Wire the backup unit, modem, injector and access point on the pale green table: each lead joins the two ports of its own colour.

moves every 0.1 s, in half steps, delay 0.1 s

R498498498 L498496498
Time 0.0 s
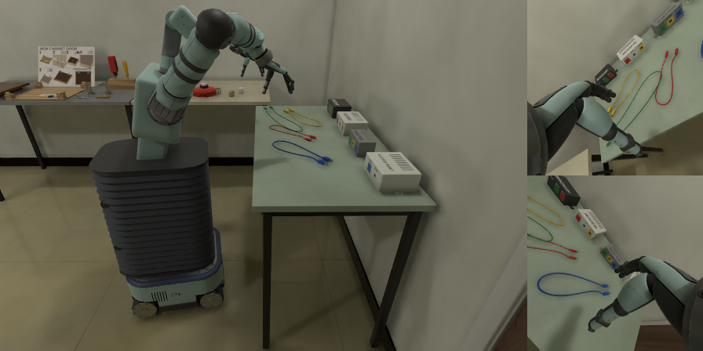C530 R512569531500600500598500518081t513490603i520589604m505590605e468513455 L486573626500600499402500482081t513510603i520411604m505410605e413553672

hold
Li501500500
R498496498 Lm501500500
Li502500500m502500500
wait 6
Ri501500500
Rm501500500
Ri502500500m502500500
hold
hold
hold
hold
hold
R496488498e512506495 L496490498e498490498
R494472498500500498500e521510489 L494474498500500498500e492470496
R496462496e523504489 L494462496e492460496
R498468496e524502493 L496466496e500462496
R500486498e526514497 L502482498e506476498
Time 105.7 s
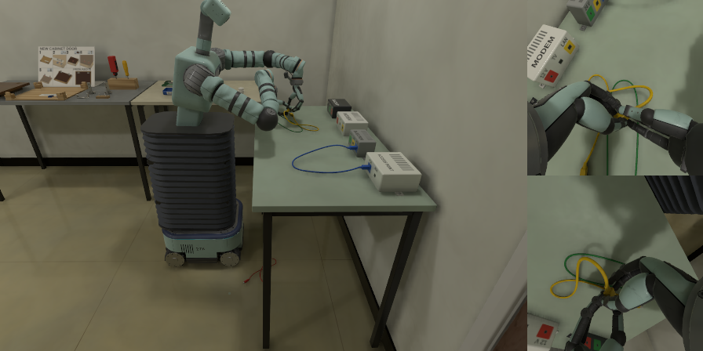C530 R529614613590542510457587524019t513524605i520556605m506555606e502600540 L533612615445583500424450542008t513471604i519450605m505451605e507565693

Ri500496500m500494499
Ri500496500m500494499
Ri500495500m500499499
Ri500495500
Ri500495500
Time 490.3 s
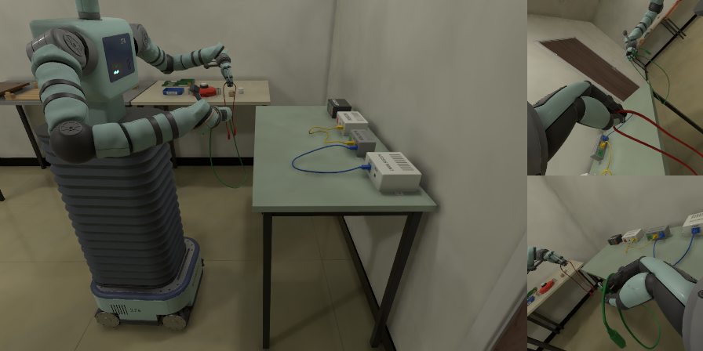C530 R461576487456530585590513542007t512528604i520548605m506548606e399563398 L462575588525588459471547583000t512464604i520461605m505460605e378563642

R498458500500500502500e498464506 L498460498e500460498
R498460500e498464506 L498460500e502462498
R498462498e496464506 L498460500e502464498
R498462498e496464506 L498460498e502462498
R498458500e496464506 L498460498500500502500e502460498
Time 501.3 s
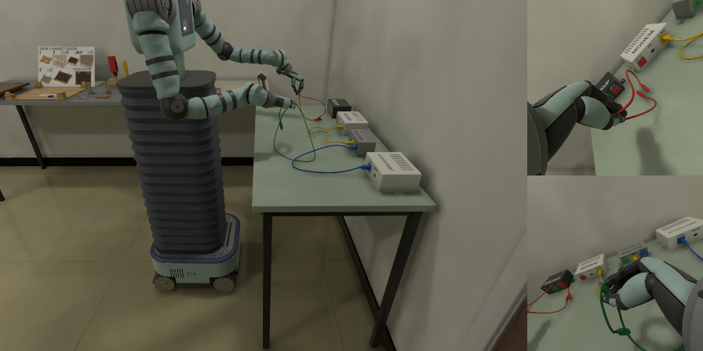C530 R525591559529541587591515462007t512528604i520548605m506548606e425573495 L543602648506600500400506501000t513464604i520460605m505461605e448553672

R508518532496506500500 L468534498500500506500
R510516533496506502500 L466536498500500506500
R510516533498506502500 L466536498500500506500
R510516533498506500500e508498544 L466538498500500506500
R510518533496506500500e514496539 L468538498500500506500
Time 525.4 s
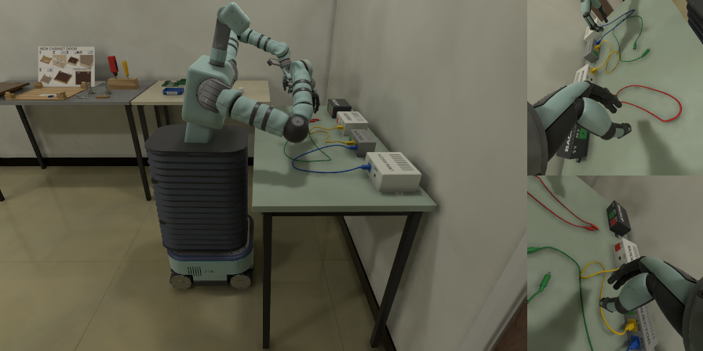C530 R551600568503600491569505572026t513520605i520558605m505559606e525591491 L532600659494599509446489583030t513482604i520439605m505440605e457532697

hold
R498498496 L500498498t500499500m500501500
R499498484500496500500 L510502491500504500500t500498500e517538521
R496498468500492500500 L521506481498508498500t500492499i500503500m500504499e532586540
R491498446500488500500 L536514468496514496500t500498500i500501500m500501500
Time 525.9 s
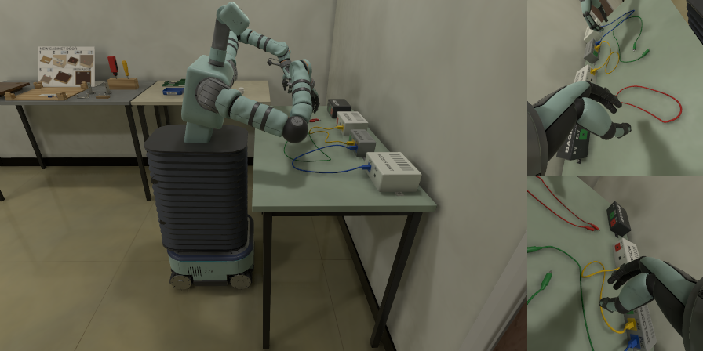C530 R551600566503600491568504573026t513520605i520558605m505559606e525591489 L533600658494599509447490584029t513481604i520439605m505440605e458535699

R490498428500486498500 L552520457496518496500t500493499i500504500m500504499
R489498412502482498500e452524433 L567524450496520496500t500503500i500501500m500499500
R488498395502476500500e440528425 L578528434496526494500
R485498383500474500500e432524424 L584534425496530494500i500499500
R485498379500474500500e426520428 L582540429496530494500
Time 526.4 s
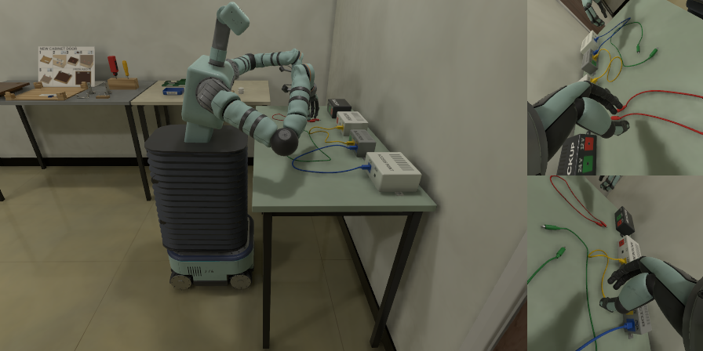C530 R548600546506600493555503583026t513520605i520558605m505559606e513597472 L549606646498600504463495593023t513478604i520442605m505442605e482573703

R485498381500474500500e426516436 L571546442496524494500
R485498383500474498500e429512446 L550552457496518496500
R485498383500474498500e433508454 L527548476496510498500
R485498383500474500500e438500459 L510532491498504498500
R484498387500474500500e448494467 L500516498
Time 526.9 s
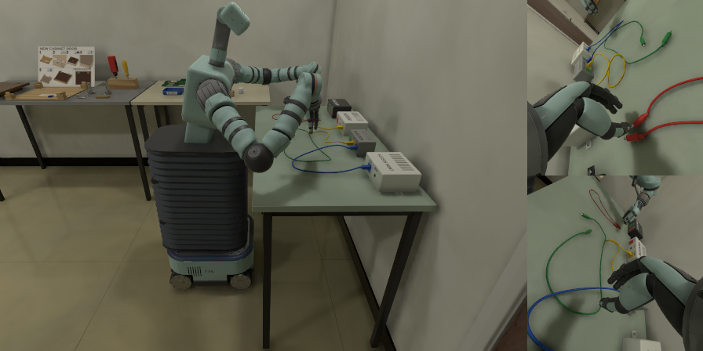C530 R545600513509599496533501594026t513520605i520558605m505559606e493601455 L566620632501600500482500598026t513480604i520442605m505441605e501589689

R486498395500476500500e456488472 L498504500
R489498414500482500500e471486480
R493498442498488500500e483488489
R496498468498492502500
hold
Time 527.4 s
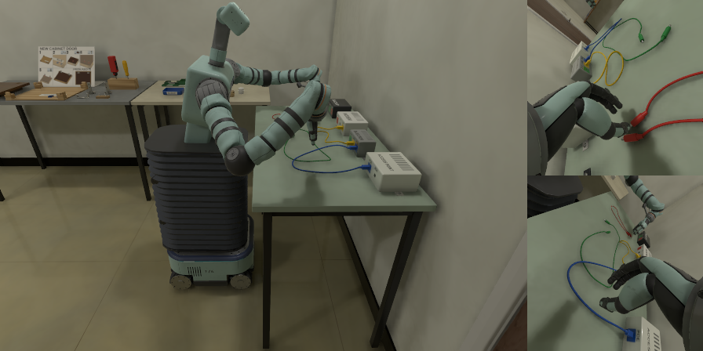C530 R542600488510599499514499599026t513520605i520558605m505559606e481599448 L566622632501600500482500598026t513480604i520442605m505441605e501590688

R498498500498500500500
hold
hold
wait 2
R496498502 L498498502
hold
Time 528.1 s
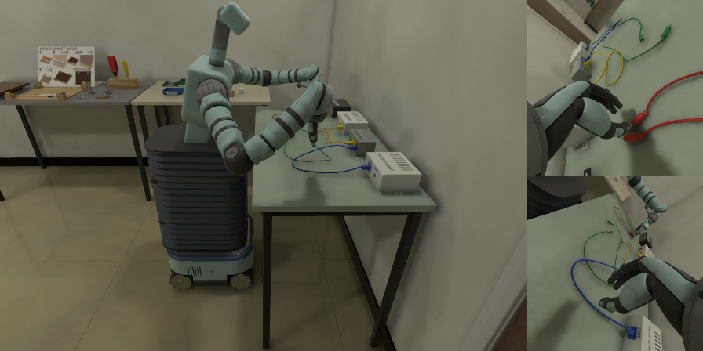C530 R542601487510600499513500599026t513520605i520558605m505559606e481598448 L566622632501600500482500598026t513480604i520442605m505441605e501590688

R498496502 L500496502
hold
hold
L494504500t500498500i500502500m500502500
L490512499i500501500m500501500
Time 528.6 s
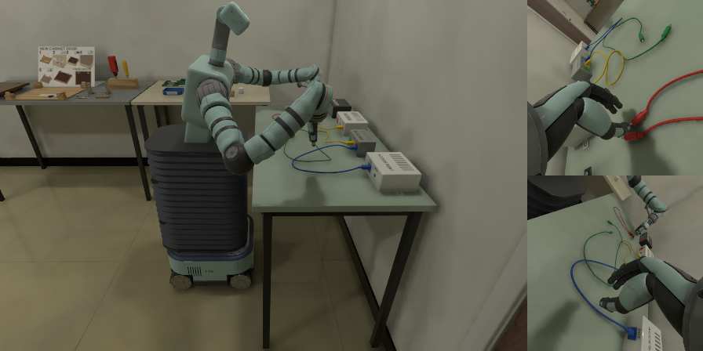C530 R542601487510600499513500599026t513520605i520558605m505559606e481598448 L567622632501600500482500598026t513480604i520442605m505441605e501590688

L484524497500502498500t500493499i500503499m500503499
L480532495t500500501i501500500m500500501
L484530497500502500500t500496499i500503499m500502499
L488524497t500501501i500500501m500501501
L494518498t500496499i499501500m500502499
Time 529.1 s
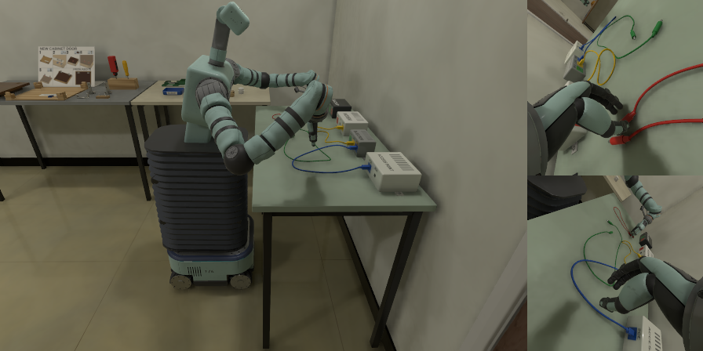C530 R542601487510600499513500599026t513520605i520558605m505559606e481598448 L563629631502600500483500599021t513477604i520444605m505443605e498594689

L498514500t500491498i499503500m500504499
L498508500t500501500i500501500m500500501
L498504500i501500500m500499501
hold
L498504502502500500500i501498501
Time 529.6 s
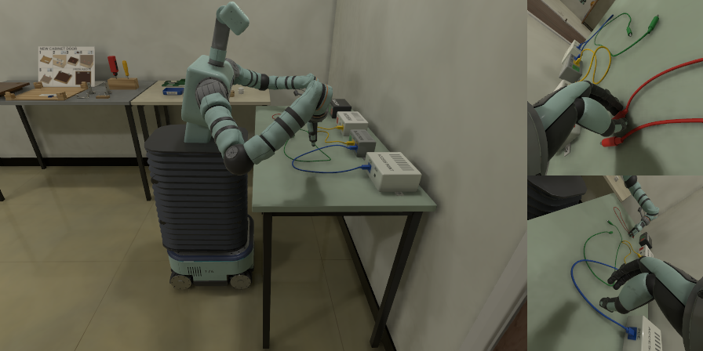C530 R542600487510600499513500599026t513520605i520558605m505559606e481598448 L563633631502600500484500599016t513474604i519446605m505445605e497596689

Lt500504501
hold
Lt500500501i500500501m500502500
Lt500497500i500504500m500505500
hold
Lt500495500i500505500m500505500
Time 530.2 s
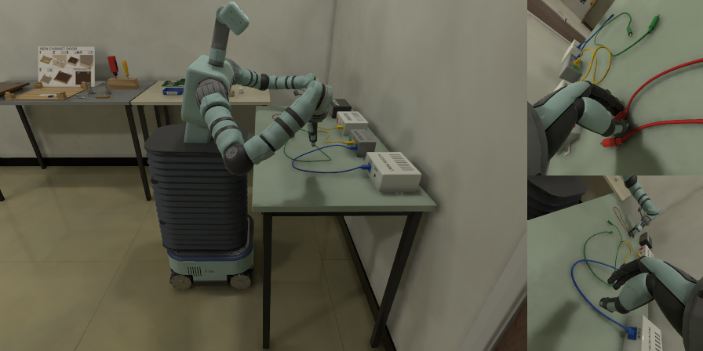C530 R542601487510600499513500599026t513520605i520558605m505559606e481598448 L563633631502600500483500599015t513475604i520447605m505447605e498596689

Li500505500m500505500
Lt500496500i500506500m500505500
Lt500501500i500507500m500500499
Li500507499m500499499
Lt500499499i500507499m500501499
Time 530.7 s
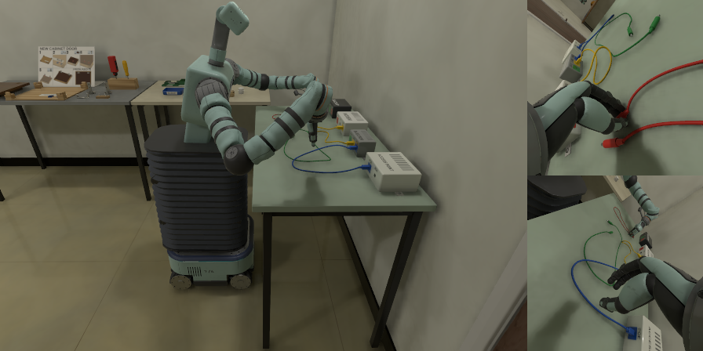C530 R542601487510600499513500599026t513520605i520558605m505559606e481598448 L563632630502600500483500599010t513473605i521451607m505450606e498596689

Lt500493498i499504498m500504499
Lt501488497i498505498m500506499
Lt501486496i498505497m500507498
Li498506498
Li498507497
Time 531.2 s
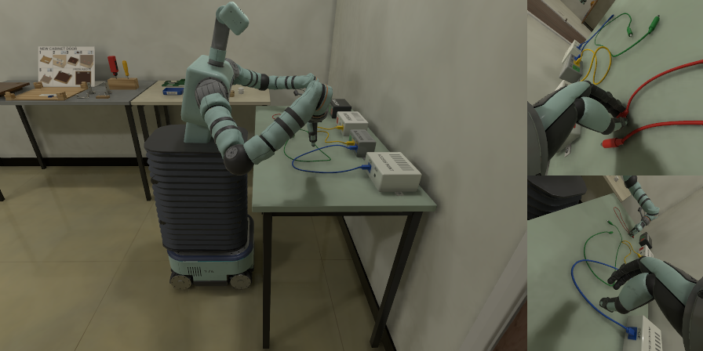C530 R542601487510600499513500599026t513520605i520558605m505559606e481598448 L563633630502600500483500599007t513471604i520452606m506452606e498596689

Lt501489497
hold
hold
L498494504
L498482504t501490497i499506498m499506497
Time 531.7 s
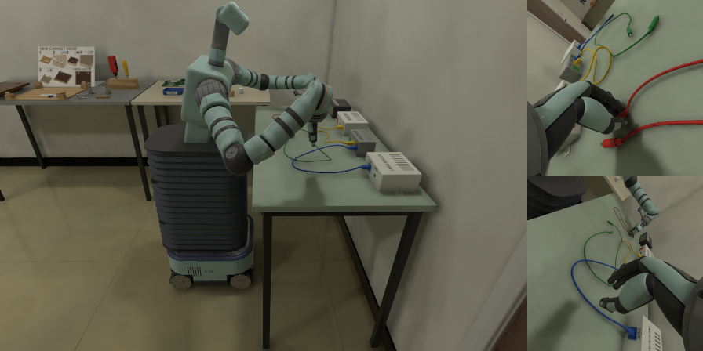C530 R542601487510600499513500599026t513520605i520558605m505559606e481598448 L563633631502600500483500599007t513471604i520452606m506452606e498596689

L500456498500502500500t501492498i499505499m499505498
L503436488t500494498i500504499m499504498
L514430467500508500500
L527436444500512500500t500493498
L542460432500514500500i499503499m500503499
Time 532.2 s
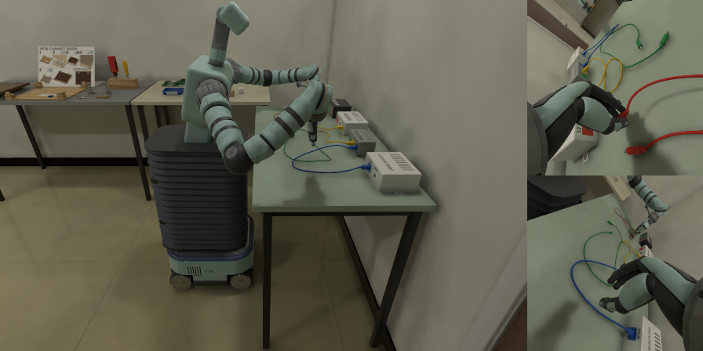C530 R542600487510599499513500599026t513520605i520558605m505559606e481598448 L565619626502600501488500599007t513472605i521453606m505452605e502590687

L550484429500516500500
L547508447500512498500t500491497m500504498
L536524470500506498500t500490497i499504499
L523524489
L514516499i499505498
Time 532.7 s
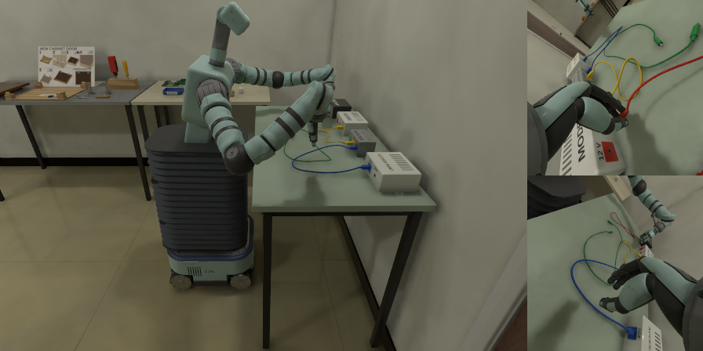C530 R542601487510600499513500599026t513520605i520558605m505559606e481598448 L578620612501600501498499600007t513472604i520452606m505452605e517589671

Lt500492498i499504498
L500502502t500494499i499503499
Lt500494498
Lt500493498m500503499
hold
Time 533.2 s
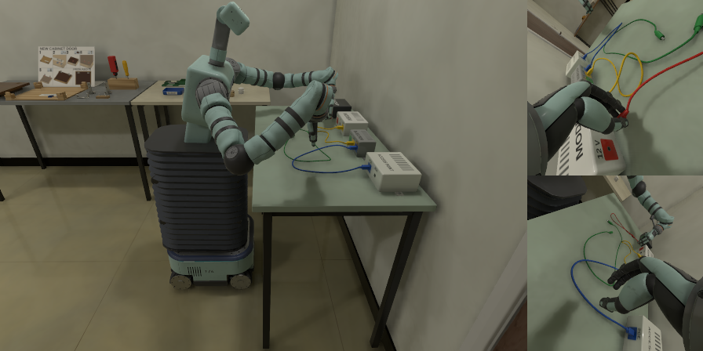C530 R542601487510600499513500599026t513520605i520558605m505559606e481598448 L579622612502600501498500600008t513472605i520452606m505452605e518590669

L498498502t500491497m500504498
L500500506500502498500i499504499
L507506510500506498500m499505498
L513512515500510498500
L515512519498510496500
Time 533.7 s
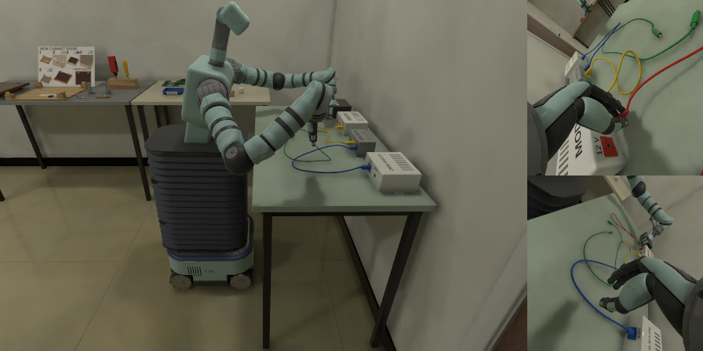C530 R542600487510600499513500599026t513520605i520558605m505559606e481598448 L580623613503600500501500600007t513472604i520452606m506452605e518590668

L513510517498508496500
L511508511500506498500
L508502506
L508498504
L510498501
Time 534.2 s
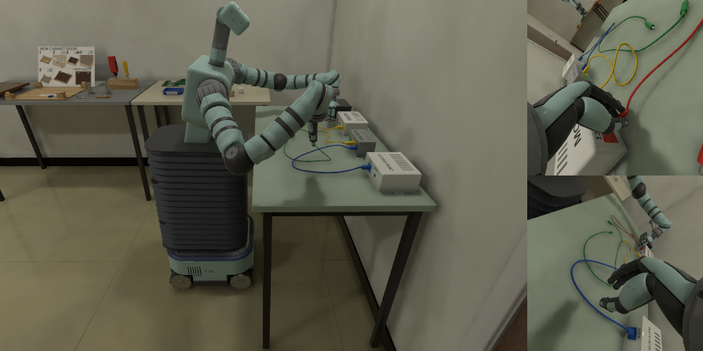C530 R542601487510600499513500599026t513520605i520558605m505559606e481598448 L584626616504600499507500600007t513472604i520452606m505452605e519591665

L510496501
L506496504
L502498504
L502498504500500498500t499491498i499505498m500506497
Lt499490497i499506498
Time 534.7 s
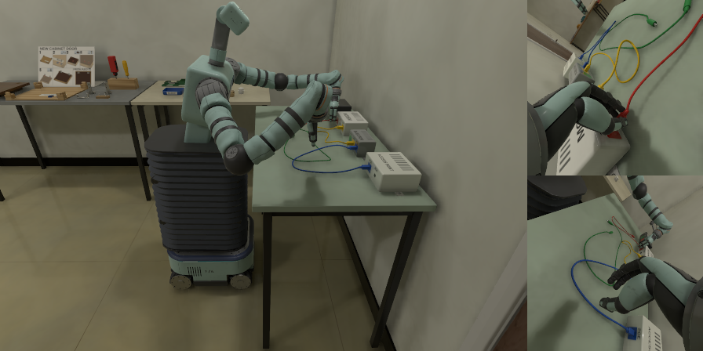C530 R542600487510599499513500599026t513520605i520558605m505559606e481598448 L587626616505600499507500600007t513471604i520452606m505452606e521590663

Lt500489497m500507497
hold
Lt501480492i498511496m499512494
Lt503467482i496518491m498518488
L504498504t505459473i494523488m497523485
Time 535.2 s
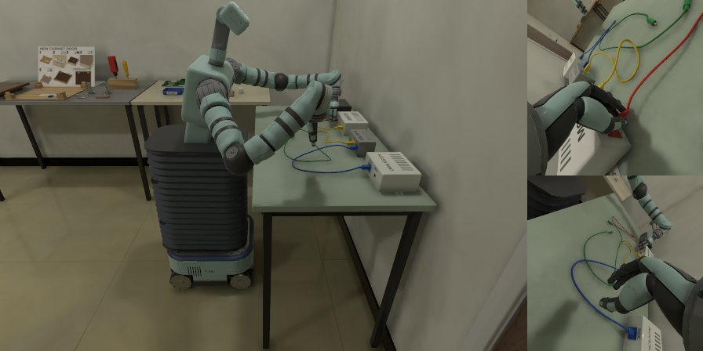C530 R542601487510600499513500599026t513520605i520558605m505559606e481598448 L587626616505600499507500600006t514470604i521452606m506452605e521590663

L508498506m497523484
L511500509i495524487
L513502509
L513500509m497524484
L511502509
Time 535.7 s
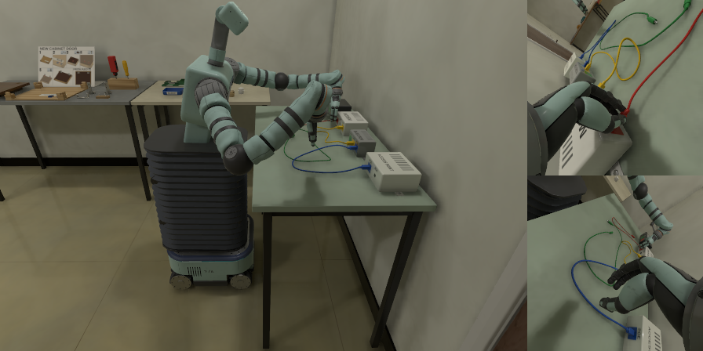C530 R541600487510599499513500599026t513520605i520558605m505559606e481598448 L588626617505600499508501600003t514468603i522452606m506452605e522589661

L509502510
Lt505462473m497523486
hold
hold
L504502508t504465477i493523488m497522487
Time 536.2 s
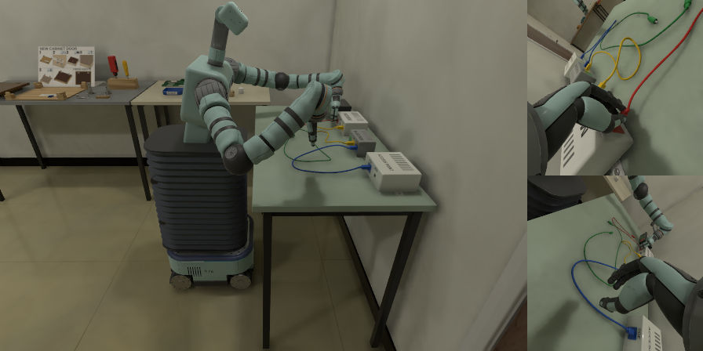C530 R541600487510599499513500599026t513520605i520558605m505559606e481598448 L589625617505600499508501600003t515466603i522452606m506451606e522589660

L502502506t503471483i494520490m498519489
L500500504t502475487i494518492m498517491
L496498504t502477489i496517493m498515492
L496498502t502479491i496515494m499514493
L494498502t501481492i493511496m501513494
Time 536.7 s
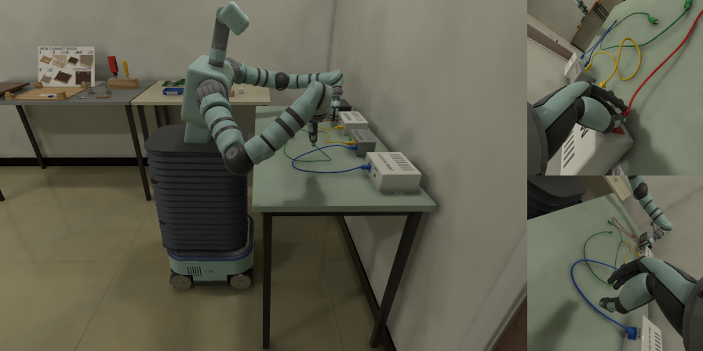C530 R542601487510600499513500599026t513520605i520558605m505559606e481598448 L588625617505600499507501600000t514466603i525455605m502453605e522589661

Lt500488495i494507497m503510496
Lt500491496i497505498m503508496
Lt500498500i499502500m501506498
Lt501500500i499501500m501505498
hold
L498502502t500503501i500498500m500501499
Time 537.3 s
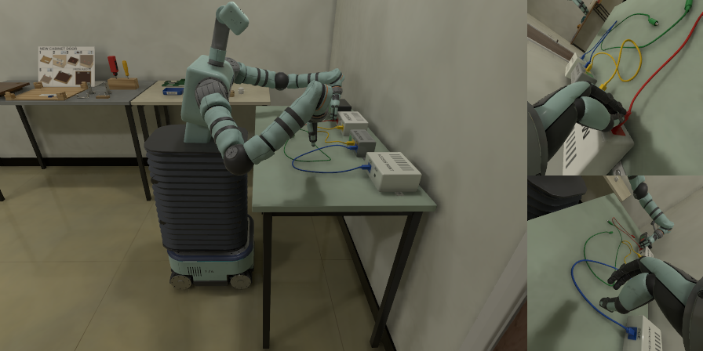C530 R542601487510600499513500599026t513520605i520558605m505559606e481598448 L588624617505600499507500600000t513464603i520457605m505453606e522589662

L496496502t500509501i500492500m500495499
L496490502t500513502i501487501m500490500
L494480502t500512501i501487500m500490500
L492468502i500492500
L490460501
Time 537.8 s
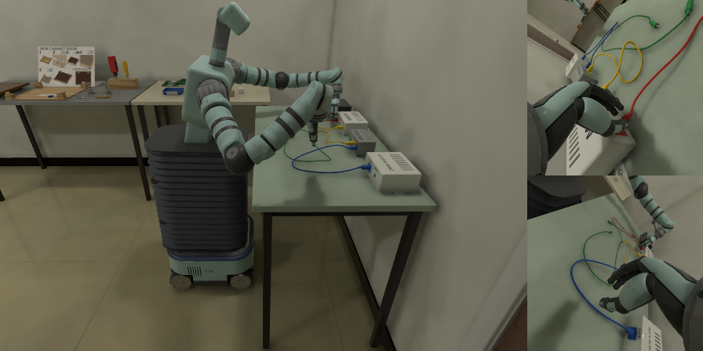C530 R542601487510600499513500599026t513520605i520558605m505559606e481598448 L588622617505600499507500600019t512476604i521445605m506445605e521588663

L490466501
L494478502
L496488502
hold
hold
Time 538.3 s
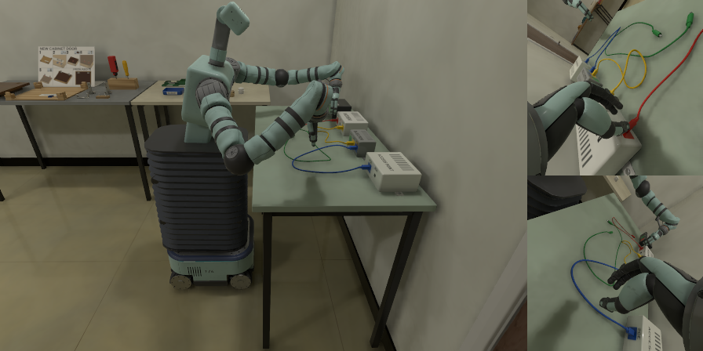C530 R542601487510600499513500599026t513520605i520558605m505559606e481598448 L586616617505600499507500600022t513478604i520443605m505443605e521585664

L500504500500498502500t500498500i500502500m500502500
L502514500500494502500t500496500
L502526500500490504500t500499500
L504536498500488504500t500495499i500502499m500502499
L504534498500492502500t501489497i499505499m500505498
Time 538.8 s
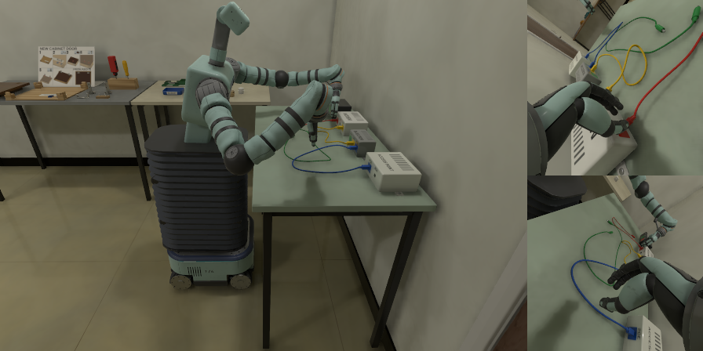C530 R542601487510600499513500599026t513520605i520558605m505559606e481598448 L587620617502600500501500600018t513476604i520445605m505445605e521586664

L500524500500496502500t500498500i500501500m500501500
L498514502t501494499i499503500m500503500
L498508502t499507502i500497501m500498501
Lt500507502m500498501
Lt499509502
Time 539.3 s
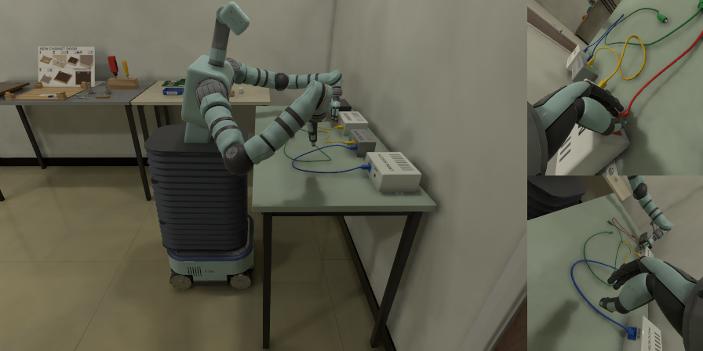C530 R542600487510599499513500599026t513520605i520558605m505559606e481598448 L588626617501600500498500600012t513472604i519447605m505447605e521589662

Lt500504500
Lt500496500i500503500m500503500
Lt500493500i500505500m500505500
Lt500494500m500505500
Lt500494500i500505500m500505500
